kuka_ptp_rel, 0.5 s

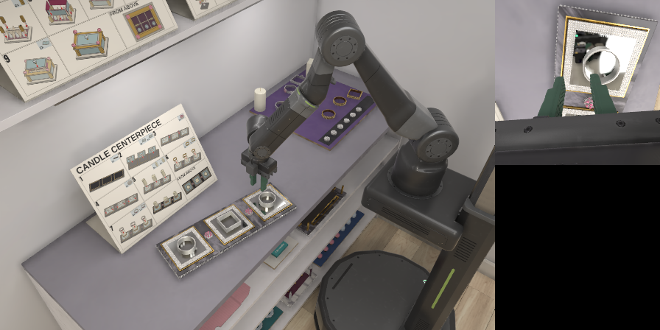R joints -43 51 91 0 37 134, 458 284 83, 0 0 -100, -100 1 0, 31. Torso joints 537. Base. Camera -157 1075 1107, 47 -56 -68, -77 -64 -1

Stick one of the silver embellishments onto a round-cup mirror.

PTP_REL {A1 8.48, A2 -2.99, A3 8.85, A4 -0.18, A5 -6.07, A6 -28.21}
